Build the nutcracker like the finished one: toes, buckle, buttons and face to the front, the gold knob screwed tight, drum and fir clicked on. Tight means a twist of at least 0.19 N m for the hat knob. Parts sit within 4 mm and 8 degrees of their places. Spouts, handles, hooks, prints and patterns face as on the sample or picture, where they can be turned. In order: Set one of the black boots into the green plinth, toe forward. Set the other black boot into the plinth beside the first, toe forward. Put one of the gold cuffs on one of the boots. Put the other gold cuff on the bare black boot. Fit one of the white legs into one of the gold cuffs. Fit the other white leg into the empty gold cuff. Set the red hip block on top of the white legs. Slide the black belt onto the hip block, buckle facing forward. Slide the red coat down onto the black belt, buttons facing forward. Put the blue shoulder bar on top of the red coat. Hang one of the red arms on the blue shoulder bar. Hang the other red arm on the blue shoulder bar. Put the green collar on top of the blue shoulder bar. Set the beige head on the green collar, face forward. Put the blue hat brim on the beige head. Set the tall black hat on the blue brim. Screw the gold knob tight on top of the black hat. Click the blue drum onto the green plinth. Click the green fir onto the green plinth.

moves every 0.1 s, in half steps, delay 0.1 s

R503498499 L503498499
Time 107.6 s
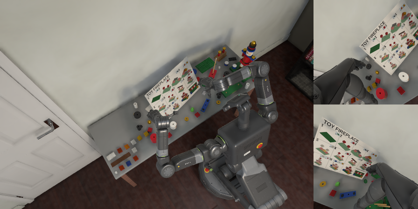C563 R553842443500600500451500587096t515488623i521606624m504606625r487607622l472604602e634810457 L473849395500600500549500413096t515512623i521394624m504394625r487393622l472396602e484857320

R503494499 L503494499
R505486497e496494499 L505486497e500492500
R506474496502500501500e497486497 L506474496502500501500e501482498
R506464494e499474496 L506462496e504470495
R506458496e501466492 L504456495e504460493
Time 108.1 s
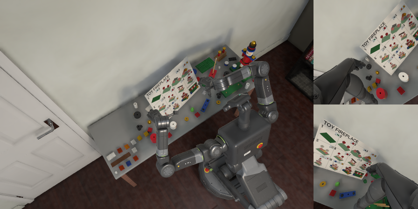C563 R553839443500600500451500587096t515488623i521606624m504606625r487607622l472604602e634809456 L474847395500600500549500413096t515512623i521394624m504394625r487393622l472396602e484855320

R503450497e501458490 L503450497e504452495
R503446499e502454488 L504444499e506446496
R503438499e503450484 L504436501501500503500e505440497
R503442499501500503500e505452485 L503440499e506442494
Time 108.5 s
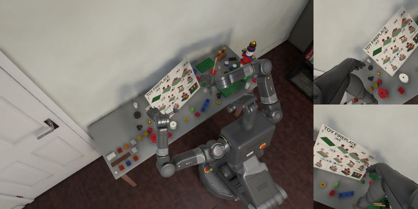C563 R553830442500600501451500587096t515488623i521606624m504606625r487607622l472604602e635801454 L474838394500600501549500413096t515512623i521394624m504394625r487393622l472396602e485846319

R504452499e504456489 L503450499e506450494
R503456499e504456489 L503454499e507450492
R502454501500500500500e503454486 L504454501e506450494
R502454501e502456488 L503454499e506452494
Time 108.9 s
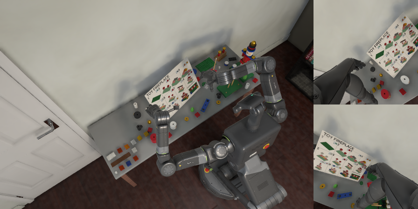C563 R553820441499600501451499587096t515488623i521606624m504606625r487607622l472604602e636791452 L474827394499600501549502413096t515512623i521394624m504394625r487393622l472396602e486835318

R504454501e502456488 L502454501500500500500e506452496
R504456501e502456488 L502454501e506452494
R502452501e502456488 L504452501e505452497
R503452499e500456487 L504452499e506452496
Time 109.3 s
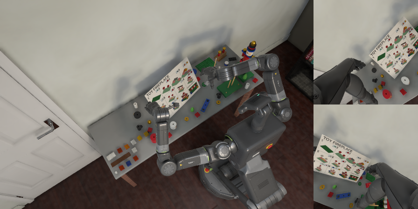C563 R553811442500600501451499587096t515488623i521606624m504606625r487607622l472604602e637783450 L474819394499600501549501413096t515512623i521394624m504394625r487393622l472396602e487826318

R503454499e499458489 L503454499e505454497
R504458501e501458490 L502458501e503456497
R502454501e501456490 L502454501e504456501
R502456501e499456489 L502454501500500500500e503454499
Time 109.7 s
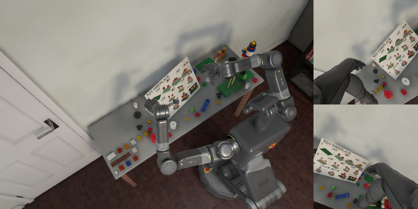C563 R553802442500600501451499587096t515488623i521606624m504606625r487607622l472604602e638774448 L474810394499600501549501413096t515512623i521394624m504394625r487393622l472396602e488817317

R502458501e499458491 L502456501e503456499
R504456501498500499500e498458493 L502456501e503456499
R503450503e499454491 L504450501e503452503
R503450503e499454491 L504450501498500499500e501454503
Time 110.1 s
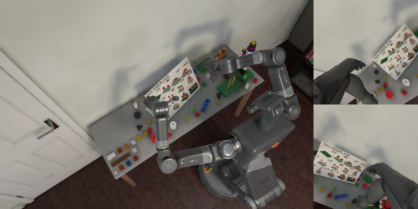C563 R553794442500600501451499587096t515488623i521606624m504606625r487607622l472604602e638766446 L474802394500600501549501413096t515512623i521394624m504394625r487393622l472396602e488808317

R502456501e498456493 L502454501e501456503
R502456501e497456495 L502454501e502456501
R502452501e497454495 L501452503e502456501
R502452501e497454495 L503450503e501456503
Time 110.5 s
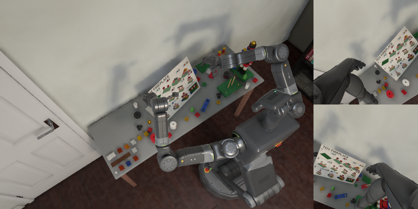C563 R553785442500600500451500587096t515488623i521606624m504606625r487607622l472604602e639757445 L474793394500600500549500413096t515512623i521394624m504394625r487393622l472396602e489799318

R504452501e497456495 L502452501e501458503
R504454501e497458497 L502454501e501462504
R504460501e496460499 L502460501e499466504
R502468501e495462503 L504466501e500468500
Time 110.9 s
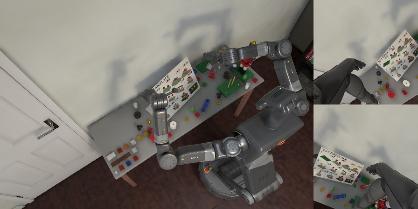C563 R553776442500600500451500587096t515488623i521606624m504606625r487607622l472604602e639749444 L473784394500600500549500413096t515512623i521394624m504394625r487393622l472396602e489791319

R502478501e495474503 L504476499
R502486501 L503484499
L503494499
hold
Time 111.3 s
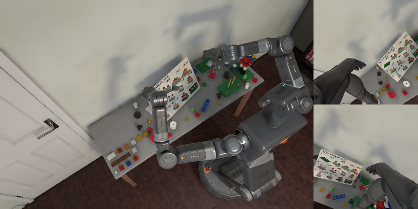C563 R552772443500600500451500587096t515488623i521606624m504606625r487607622l472604602e639743445 L473779395500600500549500413096t515512623i521394624m504394625r487393622l472396602e489786319

hold
hold
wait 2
R503498497497500501500
R502504494491500503500
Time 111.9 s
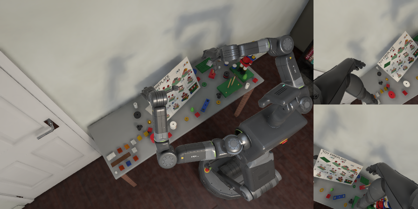C563 R552772443500600500451500587096t515488623i521606624m504606625r487607622l472604602e638744445 L473779395500600500549500413096t515512623i521394624m504394625r487393622l472396602e489786319

R497512489482502509500
R496518482472502514500e508512515
R492522472463504517500e515516520 Le498506506
R493524464451508522500e517524525
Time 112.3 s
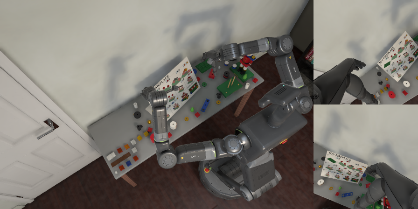C563 R551774440494599486452509587096t515488623i521606624m504606625r487607622l472604602e639746447 L473779395500600500549500413096t515512623i521394624m504394625r487393622l472396602e489786319

R491524457439512524500e519536532
R491516451426514526500e526540536
R492506447416520525500e530546537
R496492448406526524500e535552539
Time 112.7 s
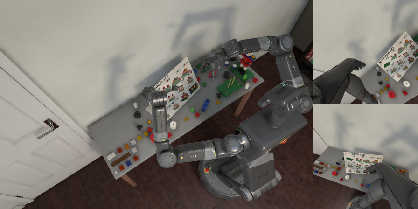C563 R548778429476582448455538581096t515488623i521606624m504606625r487607622l472604602e644752453 L473779395500600500549500413096t515512623i521394624m504394625r487393622l472396602e489787320

R501478452396532520500e540560539
R506458462385536517500e546566539
R509446480372542510500e553572537
R513434504363544505500e559572532
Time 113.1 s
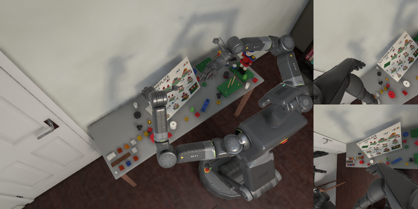C563 R547771419453526416463581546096t515488623i521606624m504606625r487607622l472604602e652763461 L473779395500600500549500413096t515512623i521394624m504394625r487393622l472396602e489787320

R518430535356546496500e565576528
R524432567349546490500e566580522
R529444596343544484500e566582516
R536468621341540479500e571582509
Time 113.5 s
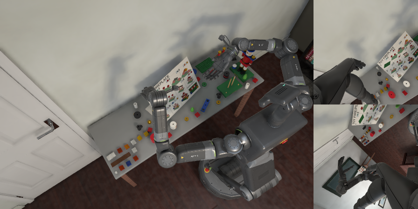C563 R548756429428455447469589467096t515488623i521606624m504606625r487607622l472604602e664777466 L473779395500600500549500413096t515512623i521394624m504394625r487393622l472396602e489787320

R542496640335538477500e575576502
R549528651334534474500
R555562653332532474500
R563592645334532474500
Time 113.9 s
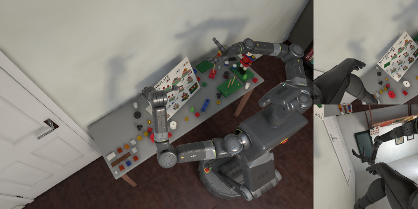C563 R555757460415455526462519409096t515488623i521606624m504606625r487607622l472604602e679791467 L473779395500600500549500413096t515512623i521394624m504394625r487393622l472396602e489787320

R570620626339532478500
R577640604342532479500
R582652578348532481500
R587656550356532482500
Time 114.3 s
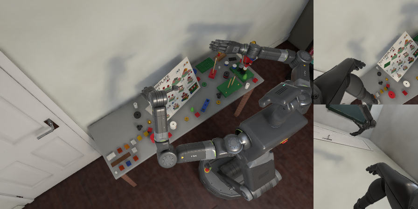C563 R569783485423522560441439446096t515488623i521606624m504606625r487607622l472604602e694802463 L473779395500600500549500413096t515512623i521394624m504394625r487393622l472396602e489787320

R589658525365534481500
R588646502377536482500
R586634482386536481500
R582620468397534481500
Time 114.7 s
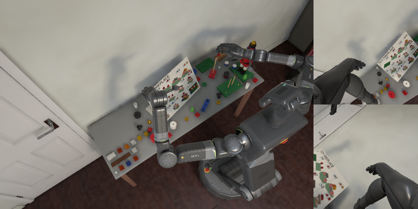C563 R586816488440574531429433524096t515488623i521606624m504606625r487607622l472604602e707807456 L473779395500600500549500413096t515512623i521394624m504394625r487393622l472396602e489787320

R578604461410532480500e544500470
R571588456422530482500e537504472
R561570455434526482500e531502477
R552556458444522484500e523496482
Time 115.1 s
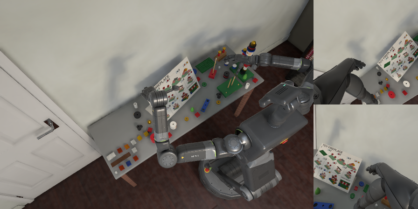C563 R601837479453588492434471569096t515488623i521606624m504606625r487607622l472604602e716808450 L473779395500600500549500413096t515512623i521394624m504394625r487393622l472396602e489787320

R542542463456518486500e520496485
R532530473468514489500e515498488
R521516482481508494500
R511506493
